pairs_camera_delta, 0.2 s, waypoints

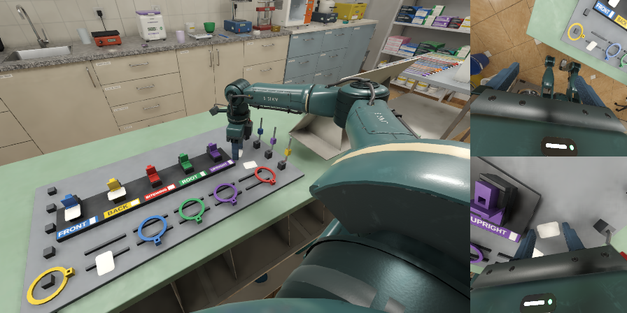R 9 -20 711, 0 77 64, 24 -62 75, 53. L -378 126 129, 0 77 64, 73 -44 52, 110. Base. Head -43 40. Camera 465, 0 -77 -64

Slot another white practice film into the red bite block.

R: position x=+0 y=+1 z=+1 | L: position x=+0 y=+0 z=+0 | base forward=+0 left=+0 turn_left=+0.0 | head pan=+0.1 tilt=+0.0
